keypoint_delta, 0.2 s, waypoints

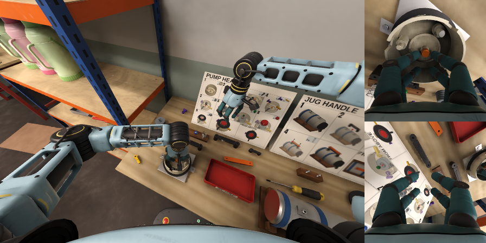R 201 403 368, 0 100 0, -83 0 -56, 23, tips 19 -20 131, 19 19 131, -19 19 131, -19 -19 131. L -26 553 245, -7 99 11, -99 -6 -10, 19, tips 19 18 131, 19 -17 131, -19 -16 131, -19 16 130. Base. Camera 597, 0 77 63, 100 0 0

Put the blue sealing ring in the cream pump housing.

R497503500501500505496500498t500500499i500500500m500500500r500500500 L500492500i500500500m500499500r500501500 B500500500
